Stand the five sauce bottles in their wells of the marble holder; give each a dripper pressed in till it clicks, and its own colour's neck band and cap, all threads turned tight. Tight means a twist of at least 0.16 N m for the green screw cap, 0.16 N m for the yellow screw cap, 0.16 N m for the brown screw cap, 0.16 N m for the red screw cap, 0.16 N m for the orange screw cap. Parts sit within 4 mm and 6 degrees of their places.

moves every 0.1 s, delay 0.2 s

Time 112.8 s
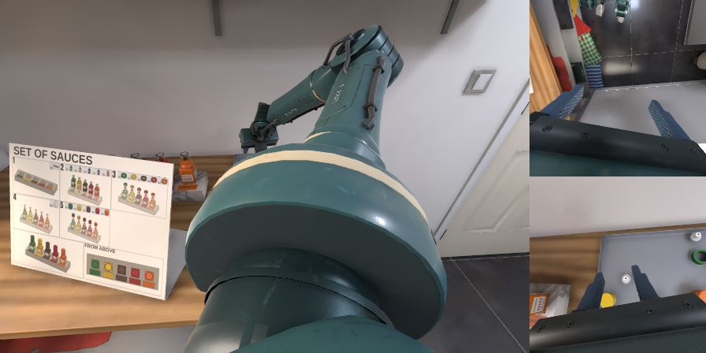C536 R491613433481578559596504527046e538525352 L382543208500600500475500403110e423500145 E424536

R551520518495513498500
R549520518495513498500
R549520517495513498500
R549520516495512498500
R543517514496510499500
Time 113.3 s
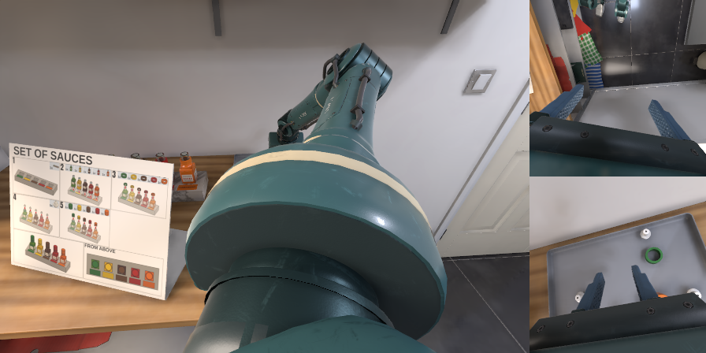C536 R517623442496584555600502504046e536531354 L382543208500600500475500403110e423500145 E424536

R533513511497508499500
R519507507498505499500
hold
hold
hold
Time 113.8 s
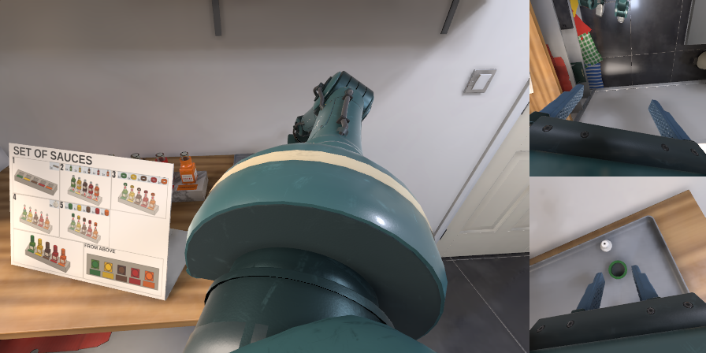C536 R533630448505587549600500490046e533542357 L382543208500600500475500403110e423500145 E424536

R501504504
R500507507
R499510508
R499510506
R500511503
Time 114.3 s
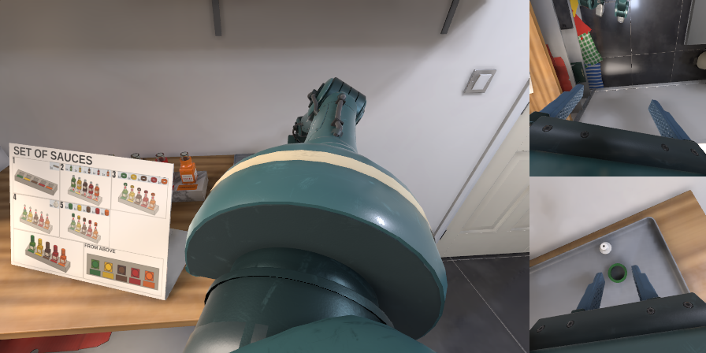C536 R533632450505587549600500490046e531545358 L382543208500600500475500403110e423500145 E424536

R500510501
R500507501
hold
R501500500
hold
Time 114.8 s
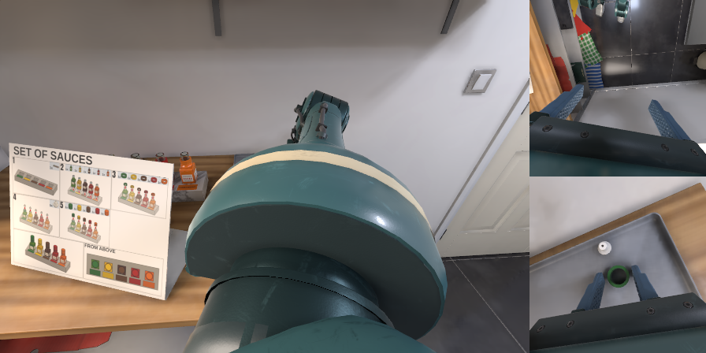C536 R533636451505587549600500490046e525550359 L382543208500600500475500403110e423500145 E424536

R500500500500500500481
hold
hold
hold
hold
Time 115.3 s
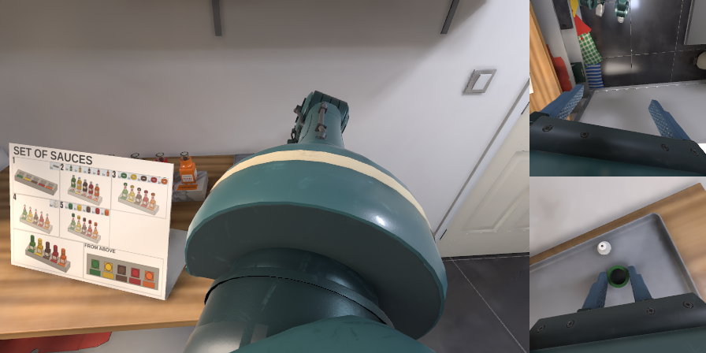C536 R533636451505587549600500490035e525550359 L382543208500600500475500403110e423500145 E424536

hold
R500500500500500500490
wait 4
R500490500
R499481499
R493477496
R482479492500498500500
R469479488500496500500
